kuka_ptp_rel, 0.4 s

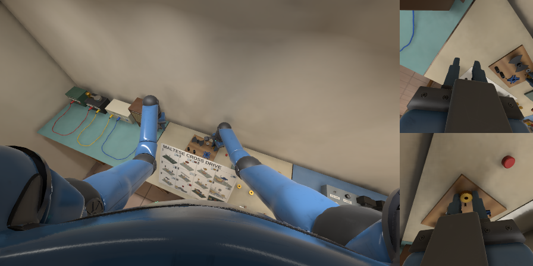R joints -15 29 39 10 -71 73, 536 -58 24, -8 15 -99, -88 -48 -1, 26. L joints 9 24 75 0 -102 4, 567 294 171, -4 0 -100, 22 -98 -1, 29. Torso joints 831. Base. Camera 98 6 941, 51 5 -86, 9 -100 0

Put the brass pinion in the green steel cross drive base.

R: PTP_REL {A1 0.05, A2 -1.28, A3 4.59, A4 -0.10, A5 -3.64, A6 1.11}
R: GRIP(0.7)
L: PTP_REL {A1 -0.01, A2 -0.08, A3 0.17, A4 0.00, A5 -0.07, A6 0.01}
